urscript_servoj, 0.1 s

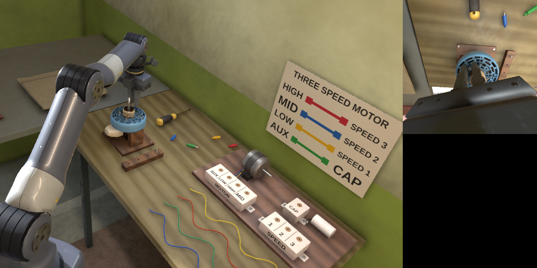R joints 5 57 31 0 91 13, 688 -60 149, 2 -1 -100, -32 -95 0, 13. Torso joints 411. Base. Camera -387 -394 869, 80 5 -60, 17 -98 14
servoj([0.0938, 0.9941, 0.5371, -0.0046, 1.5907, 0.2350])
rq_move(224)
set_torso([0.411])
set_base([0.000, 0.000, 0.0000])

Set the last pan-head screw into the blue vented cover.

servoj([0.1379, 0.9842, 0.5375, -0.0058, 1.6005, 0.2783])
